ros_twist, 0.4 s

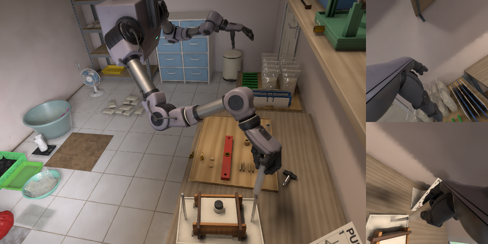R 583 -549 292, -8 -25 -97, 92 -38 2, 14, tips 15 33 123, 22 62 125, 5 61 125, -12 44 55, -28 41 50. L 499 380 347, 43 0 -91, -91 0 -43, 96, tips 15 12 123, 26 -105 124, 5 -106 125, -16 -106 122, -40 -102 103. Base. Camera 496 -1085 872, -22 77 -61, 97 21 -8

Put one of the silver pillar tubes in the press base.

right_twist: {linear: {x: -0.004, y: 0.001, z: -0.035}, angular: {x: -0.01, y: -0.05, z: 0.01}}
right_gripper: {position: 0.000}
right_thumb: {thumb_x: 0.000, thumb_y: 0.000, thumb_z: 0.000}
right_index: {index_x: 0.000, index_y: 0.000, index_z: 0.000}
right_middle: {middle_x: 0.000, middle_y: 0.000, middle_z: 0.000}
right_ring: {ring_x: 0.000, ring_y: 0.000, ring_z: 0.000}
right_little: {little_x: 0.000, little_y: 0.000, little_z: 0.000}
left_twist: {linear: {x: 0.000, y: 0.000, z: 0.000}, angular: {x: 0.00, y: 0.00, z: 0.00}}
left_gripper: {position: 0.096}
left_thumb: {thumb_x: 0.000, thumb_y: 0.000, thumb_z: 0.000}
left_index: {index_x: 0.000, index_y: 0.000, index_z: 0.000}
left_middle: {middle_x: 0.000, middle_y: 0.000, middle_z: 0.000}
left_ring: {ring_x: 0.000, ring_y: 0.000, ring_z: 0.000}
left_little: {little_x: 0.000, little_y: 0.000, little_z: 0.000}
cmd_vel: {linear: {x: 0.000, y: 0.000}, angular: {z: 0.000}}
